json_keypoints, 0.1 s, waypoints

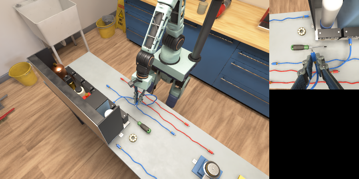R 436 57 183, 28 7 -96, 21 -98 -1, 12. Base. Camera 791 365 976, -42 -39 -82, -66 75 -2
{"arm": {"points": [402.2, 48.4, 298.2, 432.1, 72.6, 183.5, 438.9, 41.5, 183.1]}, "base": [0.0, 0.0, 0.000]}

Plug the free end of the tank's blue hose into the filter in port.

{"arm": {"points": [391.5, 23.3, 234.9, 422.7, 38.1, 119.5, 425.4, 18.3, 119.5]}, "base": [0.1, -0.5, 0.000]}
